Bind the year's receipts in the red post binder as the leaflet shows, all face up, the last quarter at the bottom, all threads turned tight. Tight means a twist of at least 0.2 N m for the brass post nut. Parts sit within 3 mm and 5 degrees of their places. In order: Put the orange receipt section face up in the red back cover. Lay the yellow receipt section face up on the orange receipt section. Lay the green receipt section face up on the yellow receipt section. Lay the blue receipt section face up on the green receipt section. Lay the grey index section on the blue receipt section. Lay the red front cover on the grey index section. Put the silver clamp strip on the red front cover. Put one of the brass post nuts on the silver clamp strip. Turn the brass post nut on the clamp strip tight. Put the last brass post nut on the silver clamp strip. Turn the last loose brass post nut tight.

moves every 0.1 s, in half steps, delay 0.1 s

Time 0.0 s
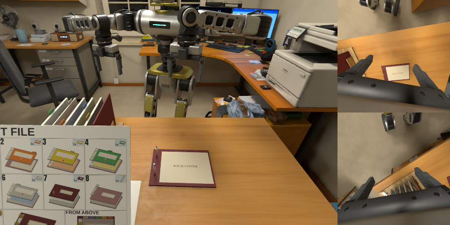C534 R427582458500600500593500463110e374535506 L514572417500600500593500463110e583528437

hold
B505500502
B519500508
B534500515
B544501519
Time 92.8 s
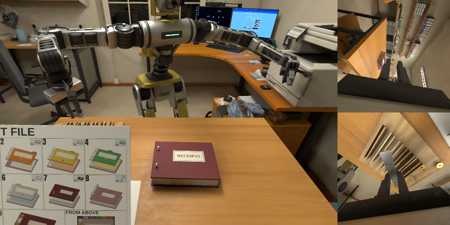C534 R416598387498599512457510410019e379542442 L640586444456511411491401492018e616559542

R605512455480418493500
R605514455480418496500
R604514456479418501500
R604512456478418505500
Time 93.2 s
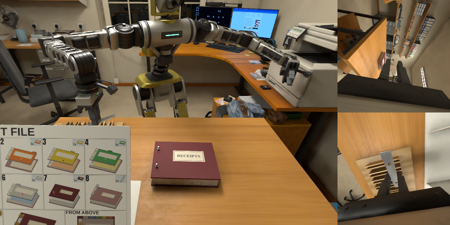C534 R439600378498600496517496402019e387546429 L640586444456511411491401492018e616559542

R604512456479418506500e553514440
R602512455480420509500
R604510453479420513500
R604512456477420518500
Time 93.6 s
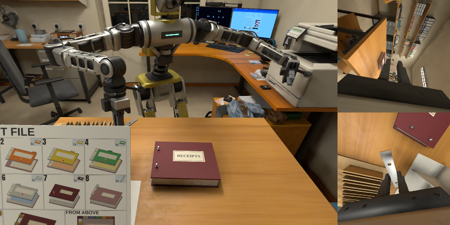C534 R461603369498598479570486430019e400550417 L640586444456511411491401492018e616559542

R604512456478420521500
R599510460481426523500
R590510463481432523500
R570522469485448518500
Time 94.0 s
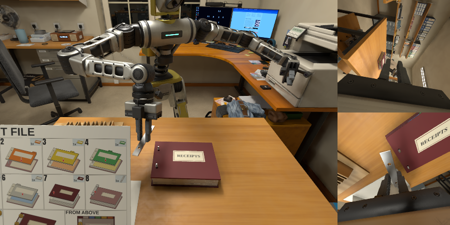C534 R483605360499593464598494480019e417553407 L640586444456511411491401492018e616559542

R548536480490464515500
R525544489495480509500
R508542496
R498526499
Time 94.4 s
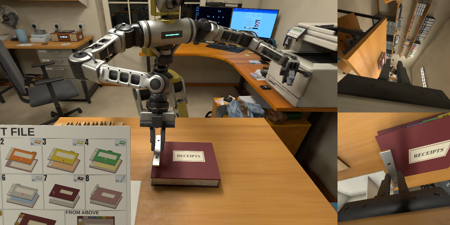C534 R490614357499591460600500497019e423556405 L640586444456511411491401492018e616559542

hold
hold
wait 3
R501500498
R500504497501500498500
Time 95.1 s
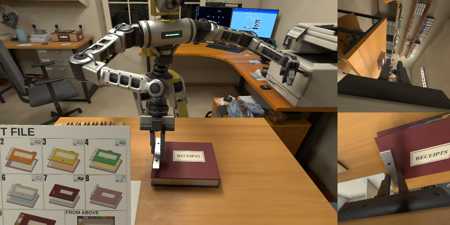C534 R489615357499591460600500497019e423557405 L640586444456511411491401492018e616559541

R501508498
R500510500
R500510500
R500510500
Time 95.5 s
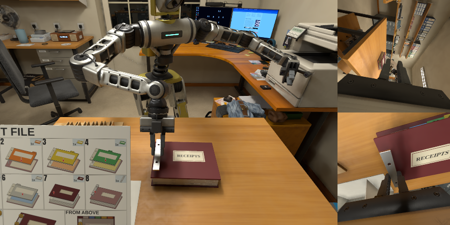C534 R489617357499592460600500497019e423557406 L640586444456511411491401492018e616559541

R500510500
R500510500
R500508500
R500508500
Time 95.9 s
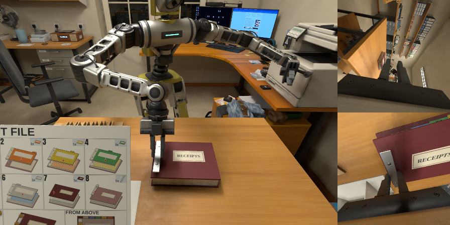C534 R489619357499592460600500497019e423558406 L640586444456511411491401492018e616559541

R500510500
R500508500
hold
hold
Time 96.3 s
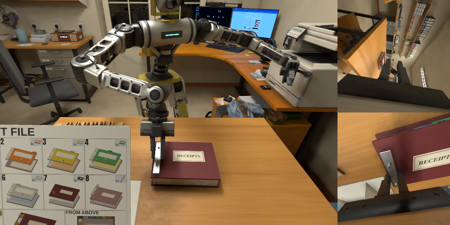C534 R489620357499592460600500497019e424559406 L640586444456511411491401492018e616559541

hold
R500500500500500500517
hold
hold
hold
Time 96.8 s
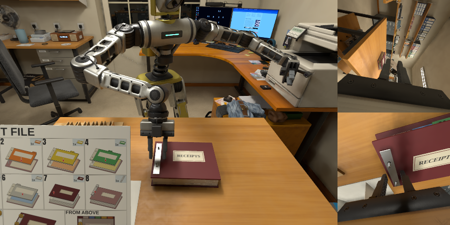C534 R489620357499592460600500497036e424559406 L640586444456511411491401492018e616559541

R500490500
R500474500
R487456503501504498500
R468446507503508497500
R441454511505516494500
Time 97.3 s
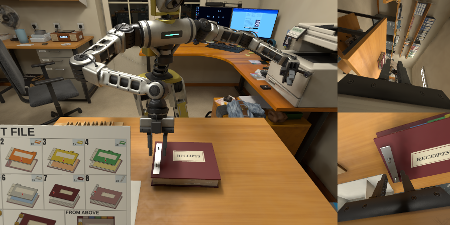C534 R488614357499592461600499495036e420555406 L640586444456511411491401492018e616559541

R413480517510524491500
R395500520512528489500
R392506520512528489500
R394504521512528489500
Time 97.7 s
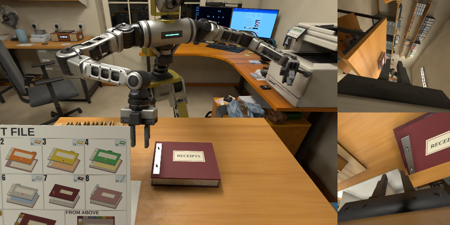C534 R469610361499594467597493478036e404553414 L640586444456511411491401492018e616559541

R394504521512530492500
R394504521512530492500
R394504518514530493500
R394504518514530493500
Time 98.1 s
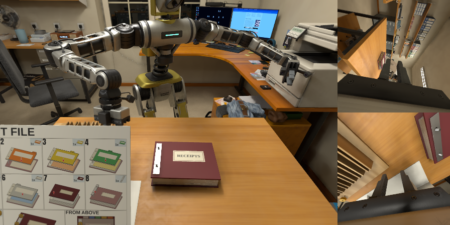C534 R446611365500597475590489457036e390549426 L640586444456511411491401492018e616559541

R394504521511530493500
R393504523512530495500
R394504521512530495500
R394504518512530495500
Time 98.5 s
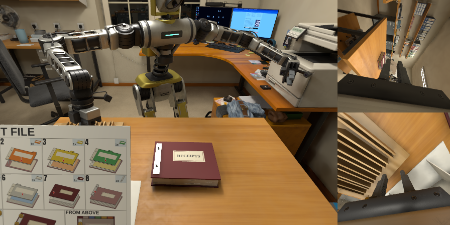C534 R423611369500599484577490437036e382544437 L640586444456511411491401492018e616559541

R392504520513530497500
R392504520513530497500
R394504521513530497500e485494527
R401510519511528499500e491498521
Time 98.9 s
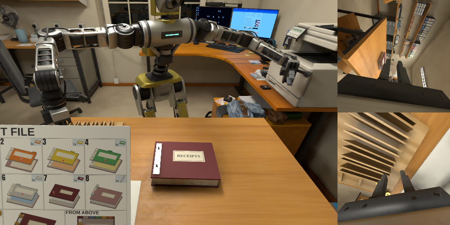C534 R400612373500600494561495421036e378541444 L640586444456511411491401492018e616559542

R411520517510526500500e495502509
R434530513507518501500
R466538506503508500500
R490532502
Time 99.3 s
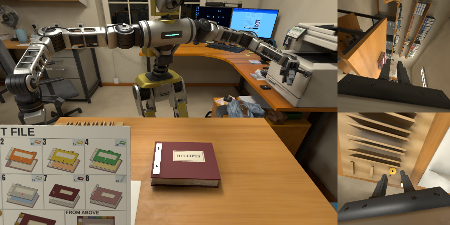C534 R384617376500600500547500412036e378542445 L640586444456511411491401492018e616559542

hold
hold
R500500500500502500500
hold
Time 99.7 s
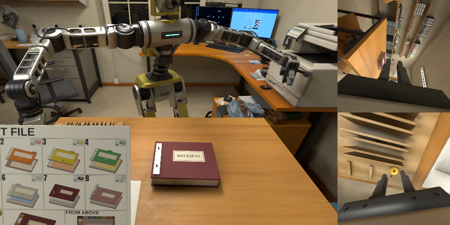C534 R383620376500600500547500412036e378542444 L640586444456511411491401492018e616559542

hold
hold
R501512498
R501524498
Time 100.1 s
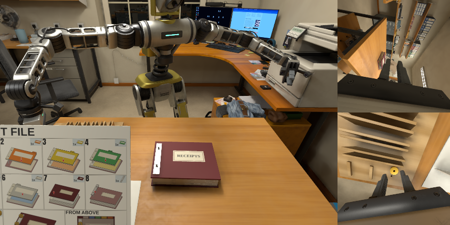C534 R383621376500600500546500411036e378542444 L640586444456511411491401492018e616559542

R500532500502498501500
R500532500
R500532500
R498528499
